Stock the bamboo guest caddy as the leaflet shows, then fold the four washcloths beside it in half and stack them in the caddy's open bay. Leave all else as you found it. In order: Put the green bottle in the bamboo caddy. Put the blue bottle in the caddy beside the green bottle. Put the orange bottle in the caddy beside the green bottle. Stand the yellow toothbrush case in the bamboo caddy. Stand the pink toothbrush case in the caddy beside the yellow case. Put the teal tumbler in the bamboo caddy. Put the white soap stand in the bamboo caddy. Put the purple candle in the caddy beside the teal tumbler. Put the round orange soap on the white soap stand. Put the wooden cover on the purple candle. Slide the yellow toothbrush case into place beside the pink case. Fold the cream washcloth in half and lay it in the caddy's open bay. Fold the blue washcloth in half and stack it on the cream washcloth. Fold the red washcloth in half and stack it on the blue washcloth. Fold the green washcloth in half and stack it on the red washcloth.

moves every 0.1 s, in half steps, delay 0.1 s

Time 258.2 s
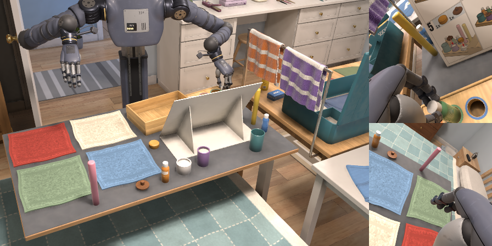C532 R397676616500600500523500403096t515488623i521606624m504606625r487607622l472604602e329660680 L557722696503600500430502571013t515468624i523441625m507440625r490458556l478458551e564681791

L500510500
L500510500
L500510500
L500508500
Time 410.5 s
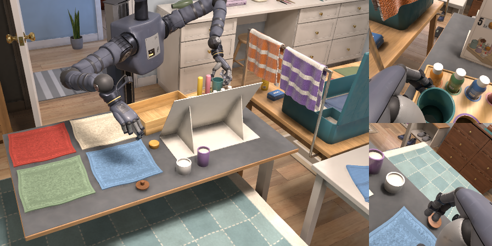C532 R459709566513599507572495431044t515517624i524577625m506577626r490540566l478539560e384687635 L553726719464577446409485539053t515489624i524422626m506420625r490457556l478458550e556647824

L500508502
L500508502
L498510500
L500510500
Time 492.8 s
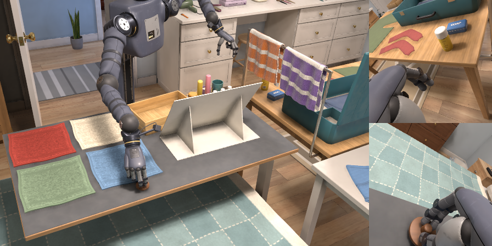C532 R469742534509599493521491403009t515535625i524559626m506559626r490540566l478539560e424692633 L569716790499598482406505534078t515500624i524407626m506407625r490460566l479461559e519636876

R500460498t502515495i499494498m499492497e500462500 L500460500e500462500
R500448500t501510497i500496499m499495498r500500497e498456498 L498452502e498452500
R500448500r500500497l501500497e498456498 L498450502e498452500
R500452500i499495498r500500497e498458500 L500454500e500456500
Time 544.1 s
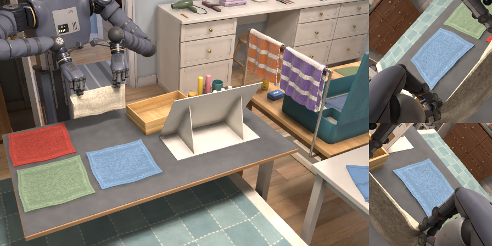C532 R395698625501600500575500434000t516531624i524547625m506546625r490543555l478542551e317637587 L432698646500600500479500598000t514465625i524451625m507449627r490457556l478458551e459688734

R531500527 L534498531
R540498534498498502500 L541500538500498500500
R547500538498496502500 L548500544
R550500542e579498511 L553498548500498498500
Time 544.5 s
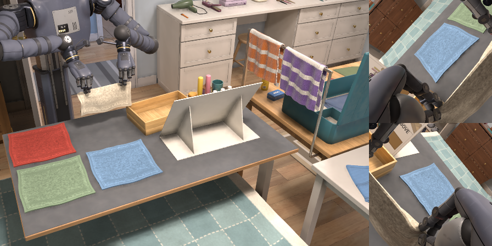C532 R403698631500600500576500435000t516531624i524547625m506546625r490543555l478542551e328638587 L439698653499600500477500597000t514465625i524451625m507449627r490457556l478458551e461687741

R550500544500498500500 L551498548502496498500
R550500544500498500500 L551500548
R550500544500498500500 L553500550500498500500
R550500544500498500500 L553500550
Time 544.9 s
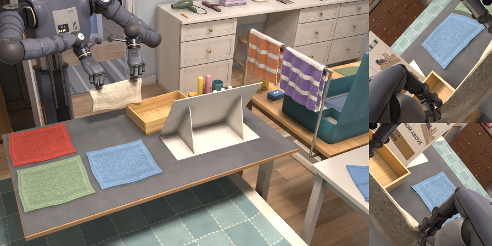C532 R414698640500600500577500436000t517531624i524547625m506546625r490543555l478542551e345639591 L450698663500600500475500597000t514465625i524451625m507449627r490457556l478458551e464683756

R551502546498498498500e570500530 L554500552498498498500
R551502548498498498500 L554500552
R551502550498498498500 L554502554500498498500
R551502550498498498500 L554502554498498498500
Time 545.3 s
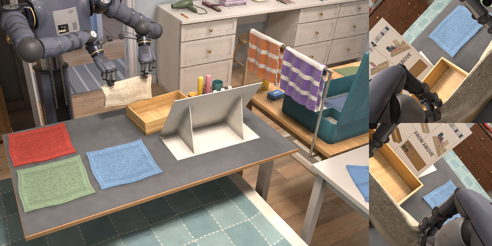C532 R426699651501600499578499437000t517531624i524547625m506546625r490543555l478542551e361640598 L461698674500600499474501597000t514465625i524451625m507449627r490457556l478458551e465677772

R551502548498498498500 L554502552498498498500
R549504548498498498500e557504547 L552504552
R544510545e551504546 L547508549497498496500
R539514540498500498500 L544512543
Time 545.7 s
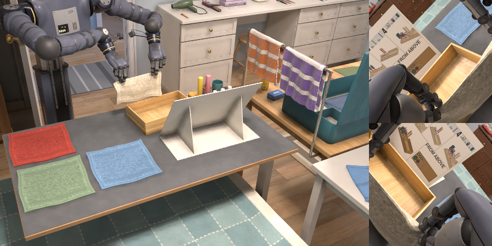C532 R437700662502600498579497439000t517531624i524547625m506546625r490543555l478542551e374642607 L472700685501600497473503596000t514464625i524451625m507449627r490457556l478458551e464668787

R532518535495500497500 L537518538497500496500
R527522530 L532520533
R525522526498500498500e522526531 L529520529498500498500
R520520523498500498500e515540530 L526518524
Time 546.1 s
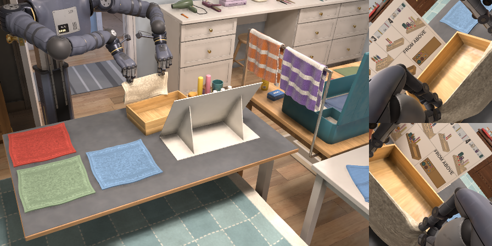C532 R444704669503600496579495439000t517531624i524548625m506546625r490543555l478542551e382645616 L479704693503600495472505596000t514464625i524451625m507449627r490457556l478458551e461659797

R515514518e508538521 L520514519498500498500
R510510510498500498500e502530514 L515510514
R505506503 L507506507500500498500
R500502500
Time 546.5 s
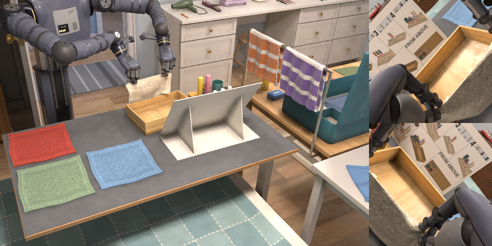C532 R448707673504600494579494439000t517531624i524548625m506546625r490543555l478542551e385652621 L483707696503600494472507596000t514464625i524451625m507449627r490457556l478458551e460653801

hold
L502498502
hold
hold
hold
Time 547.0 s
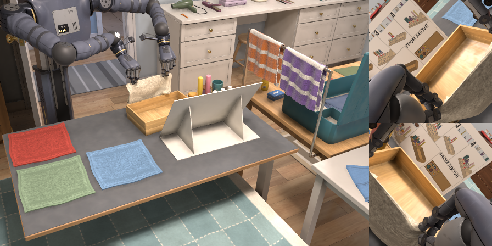C532 R448707673504600494579493439000t517531624i524548625m506546625r490543555l478542551e385653622 L483707697503600494472507596000t514464625i524451625m507449627r490457556l478458551e460653801

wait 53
R494496501 L499496504
R491490508e496512499 L495490509
R488482514e497522505 L491482516502500500500
R485480517500500502500e501514508 L487478520
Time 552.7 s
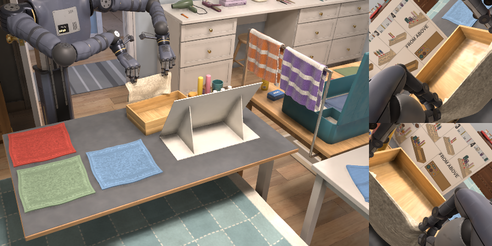C532 R447705674504600494579493439000t517531624i524548625m506546625r490543555l478542551e385654622 L482706698503600494472507596000t514464625i524451625m507449627r490457556l478458551e460651802

R485480519502500502500 L487478520502500500500
R485482519 L487482520
R485490519 L489492520
R485502517 L489502520
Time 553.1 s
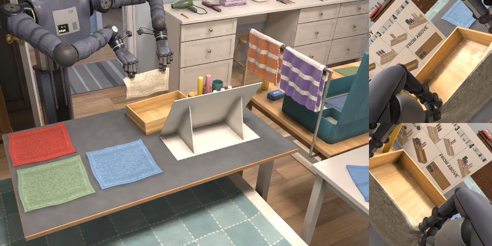C532 R444701679504600496579494439000t517531624i524548625m506546625r490543555l478542551e385655623 L479702702503600495472506596000t514464625i524451625m507449627r490457556l478458551e460637805

R485512517 L487510520
R487518517 L489516518
R488516512 L492514514
R491510508 L495510509
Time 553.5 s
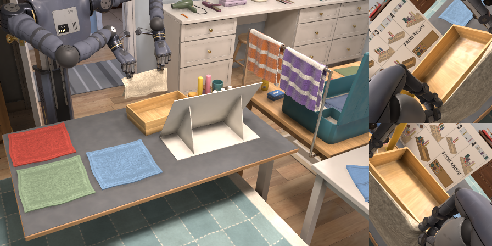C532 R441704682504600496579494438000t517531624i524548625m506546625r490543555l478542551e386657626 L477704706503600495472506596000t514464625i524451625m507449627r490457556l478458551e460626805

hold
L500500502
hold
hold
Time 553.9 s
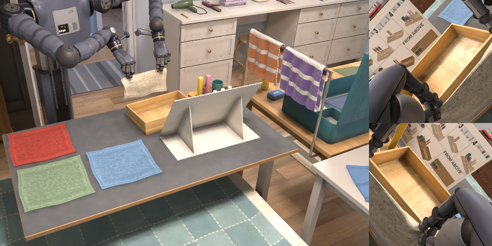C532 R441705683504600496579494439000t517531624i524548625m506546625r490543555l478542551e386658627 L476705707503600495472506596000t514464625i524451625m507449627r490457556l478458551e460624805

hold
hold
hold
hold
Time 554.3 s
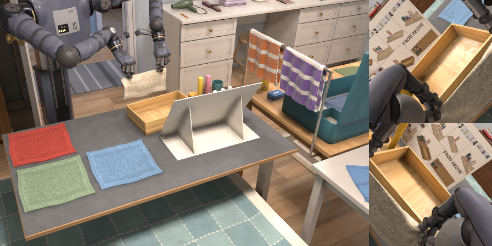C532 R441705683504600496579494439000t517531624i524548625m506546625r490543555l478542551e386658627 L476705707503600495472506596000t514464625i524451625m507449627r490457556l478458551e460624805

hold
hold
hold
hold
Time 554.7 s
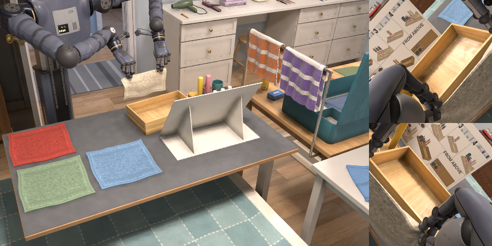C532 R441705683504600496579494439000t517531624i524548625m506546625r490543555l478542551e386658627 L476705707503600495472506596000t514464625i524451625m507449627r490457556l478458551e460624805

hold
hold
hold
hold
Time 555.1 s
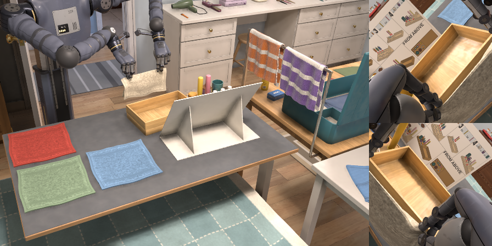C532 R441705683504600496579494439000t517531624i524548625m506546625r490543555l478542551e386658627 L476705707503600495472506596000t514464625i524451625m507449627r490457556l478458551e460624805

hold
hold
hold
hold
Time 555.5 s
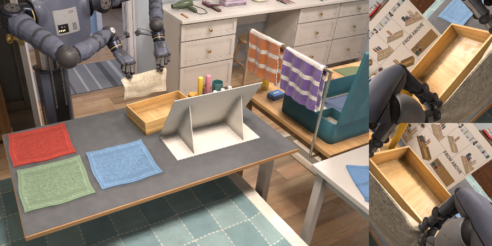C532 R441705683504600496579494439000t517531624i524548625m506546625r490543555l478542551e386658627 L476705707503600495472506596000t514464625i524451625m507449627r490457556l478458551e460624805

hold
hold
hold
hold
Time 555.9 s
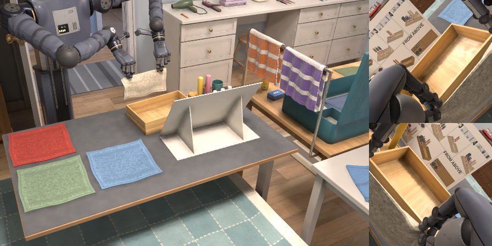C532 R441705683504600496579494439000t517531624i524548625m506546625r490543555l478542551e386658627 L476705707503600495472506596000t514464625i524451625m507449627r490457556l478458551e460624805

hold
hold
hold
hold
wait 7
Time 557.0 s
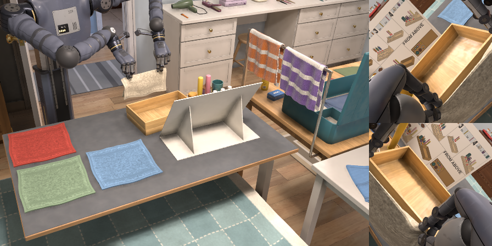C532 R441705683504600496579494439000t517531624i524548625m506546625r490543555l478542551e386658627 L476705707503600495472506596000t514464625i524451625m507449627r490457556l478458551e460624805

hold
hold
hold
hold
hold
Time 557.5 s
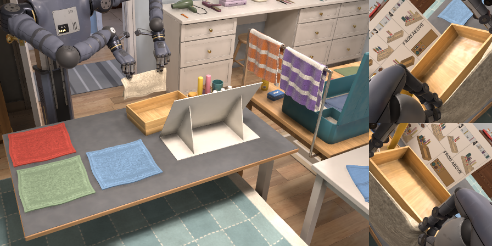C532 R441705683504600496579494439000t517531624i524548625m506546625r490543555l478542551e386658627 L476705707503600495472506596000t514464625i524451625m507449627r490457556l478458551e460624805

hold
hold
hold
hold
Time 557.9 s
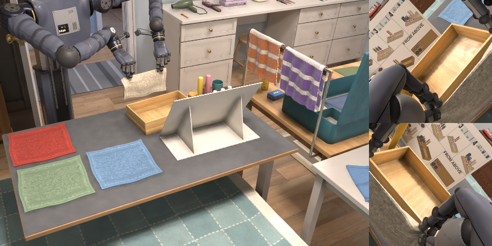C532 R441705683504600496579494439000t517531624i524548625m506546625r490543555l478542551e386658627 L476705707503600495472506596000t514464625i524451625m507449627r490457556l478458551e460624805

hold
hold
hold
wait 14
R503506491 L505506495
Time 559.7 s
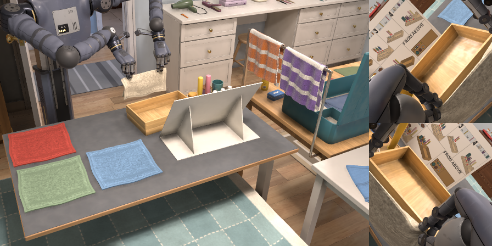C532 R441705683504600496579494439000t517531624i524548625m506546625r490543555l478542551e386658627 L476705707503600495472506596000t514464625i524451625m507449627r490457556l478458551e460624805

R507514484e491514493 L510514488
R514520475e483530493 L517520479
R517524471498500500500e478536492 L522524472
R520526466496500499500e478534492 L525526467497500496500
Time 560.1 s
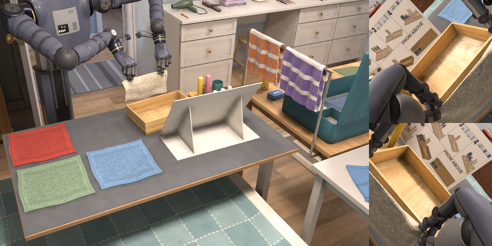C532 R443707680503600496579495439000t517531624i524548625m506546625r490543555l478542551e384662626 L478708704503600495472505596000t514464625i524451625m507449627r490457556l478458551e460634805

R522526462495500497500e480524489 L524524465495500495500
R523522459493500495500e482520489 L526520463493500495500
R523518457491500495500e483522493 L528518461493500495500
R525516457493500495500e484518493 L528516461493500493500
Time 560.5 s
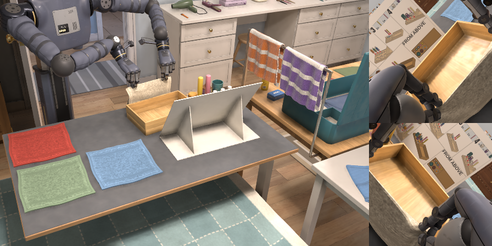C532 R448713673505600492579491439000t517531624i524548625m506546625r490543555l478542551e381667624 L483713697505600492472509596000t514464625i524451625m507449627r490457556l478458551e459655801

R525518457493500493500e483520495 L528516461493500493500
R523520459491500493500e483522497 L526518463493500493500
R522522462489500494500e487516498 L526520465490500492500
R522524464488500492500e491508497 L525522467488500492500
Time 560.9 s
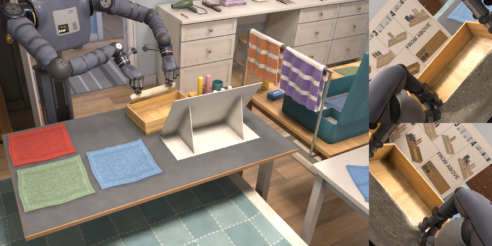C532 R454717664509599487578485440000t517531624i525548625m506546625r490543555l478542551e377672623 L489717688509599486473515595000t514464625i525451626m507449627r490457556l478458551e459668795

R520526466488500492500e495504497 L523524470488500492500
R519528466488500492500 L523526470488500490500
R520528466488500492500 L523528470488500490500
R519528466488500492500 L523528470488500492500
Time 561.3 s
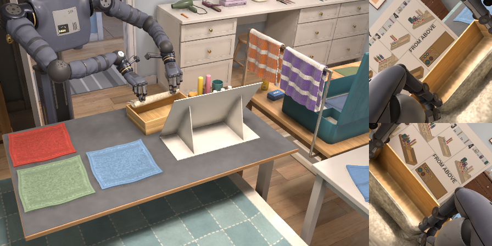C532 R459722657515597479577475441000t517532624i525548625m506546625r490543555l478542551e376673623 L494722680514597478474525593000t514464625i525450626m507449627r490457556l478458551e458676789

R519528468488500492500 L522528472488500492500
R517528469491500493500 L520526474490500492500
R516526473493500495500 L518524477493500493500
R514526473493500495500 L518524477493500495500
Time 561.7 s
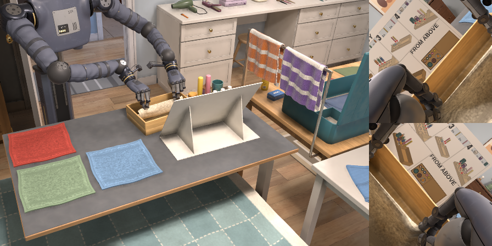C532 R464728650520594471576467444000t517532624i525548625m506546625r490543555l478542551e376675624 L498729674519594471476533591000t514464625i525450626m507449627r490457556l478458551e456682784

R514526475493500495500e490524514 L518526477493500495500
R514526475493500495500e485534519 L519524478493500493500
R514524475493500495500e487532517 L517522479495500495500
R510520478e490524514 L515516481497498496500
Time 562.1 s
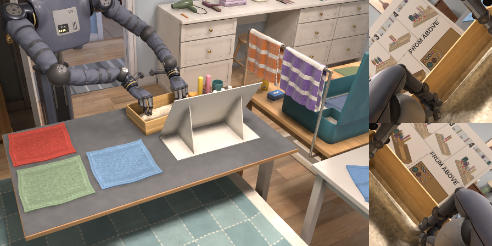C532 R467734644523592467575462445000t517532624i525548625m506546625r490543555l478542551e374680627 L502734668522592466477538589000t514464625i525450626m507449627r490457556l478458551e456685778

R509514480e493516509 L513512483
R507510484e495512507 L512508488
R507508484e495512507 L510506490
R504506487 L509504492
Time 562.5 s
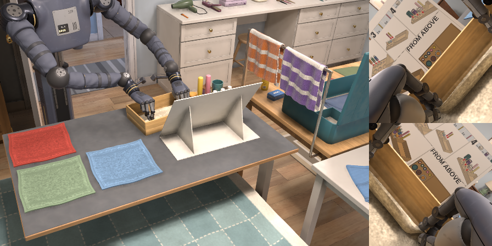C532 R470737641524591466574460446000t517532624i525548625m506546625r490543555l478542551e372684629 L505738664523591465477540589000t514464625i525450626m507449627r490457556l478458551e457687773

R503504491 L507504495
R501502494
hold
hold
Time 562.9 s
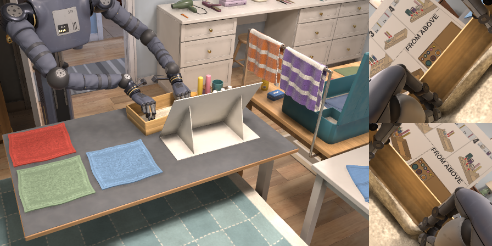C532 R471738639524591466574460446000t517532624i525548625m506546625r490543555l478542551e372685630 L506738663523591465477540589000t514464625i525450626m507449627r490457556l478458551e457688771

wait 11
Rm498486491 Lt505466484i494516492
Rt501524491i496491496m499493494r500499502l500499501 Lt503474489i496510496m498512492r500501502l500501501
Rt499508498i500508501m500509499r500499504l501499503 Lt502493497i499495500m499495498r500502506l501501504
Rt499495500i500514500m500517500r500496507l500499505 Lt501509500i500485500m499485498r500502505l501502507
Rt498491501i499519500m502521501r500498505l500499505 Lt501512500i500484500m499486498r500502507l500501504
R500500498t498488501i499517498m502517500l500499503 Lt500515500i499483499m500486499r500501505
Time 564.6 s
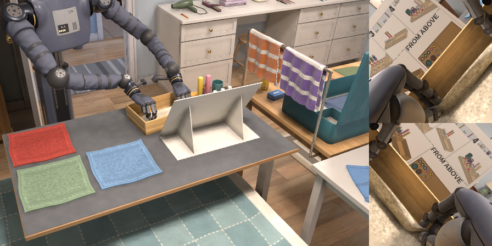C532 R471738639524591465574460446005t517535623i525555626m505555625r490542559l479541553e372685630 L506738663524591465477540589004t515463624i524444626m506443626r490459560l479460555e457688771

Rt499494501i499509500m501508500r500500502 Lt500507500i499493499m500494500l500500502
Rt500499500i500502500m500501500r500500502l500500502 Lt500502500i500499499m500498500r500500502
Ri500498501r500500502 Lt500499500
Rr500500502 Lm500501500l500500501
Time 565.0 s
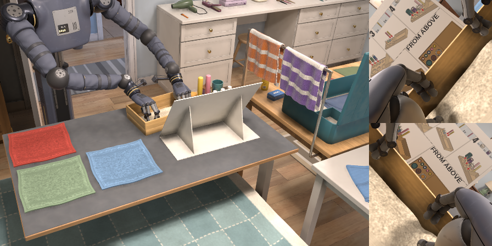C532 R471738639524591465574460446030t515524624i524570625m507569625r490540564l478540557e372685630 L506738663524591465477540589030t515476624i524431625m506431625r490460566l478460558e457688772

Rr500500502l501500501
hold
Ll501501501
Rl500499501
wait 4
R498494500t500498500i500502500m500502500 L498494500t500502500i500498500m500498500
R498486502500500502500 L498486502
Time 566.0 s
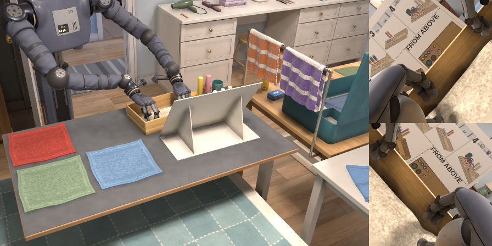C532 R471738639524591465574460446028t515525624i524568626m506569625r490540566l478539559e372685630 L506738663524591465477540589028t515475624i524432625m506432625r490460566l479461560e457688772

R498480502502500502500 L498480502502500502500
R497476505504500501500 L496474503505500503500
R495472505505500503500 L497470505
R495468505505500503500 L495468505505500503500
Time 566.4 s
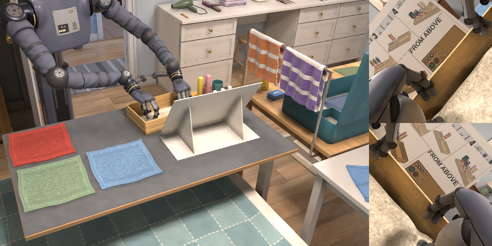C532 R470734640523592467574462445032t515523624i524570626m507571625r490540566l478539559e372684628 L506734664522592467476538590032t515477624i524430625m506430625r490460566l479461560e458687773

R492464503507500507500 L490466504507500507500
R488458502512500508500 L486460502512500508500
R480454501516500511500e495478472 L480454501516500509500
R474452501521500515500e495476468 L476450500519500513500
